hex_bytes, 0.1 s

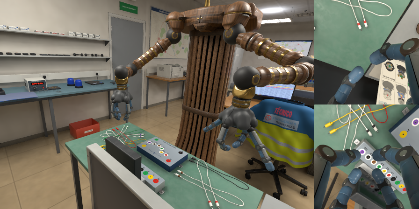R -204 404 972, 0 100 0, 72 0 -69, 37, tips 0 -29 179, 28 0 179, 0 28 179, -28 0 179. L 314 350 564, 0 100 0, 89 0 46, 22, tips 0 21 163, 145 0 159, 0 -21 163, -146 0 157. Base. Camera 661, 2 30 95, 100 -5 0

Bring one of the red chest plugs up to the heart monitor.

800800800800800800CE78008008008008008008008008008008008007FC7FC840800800800E34800800800800800800800800800800800800800800800
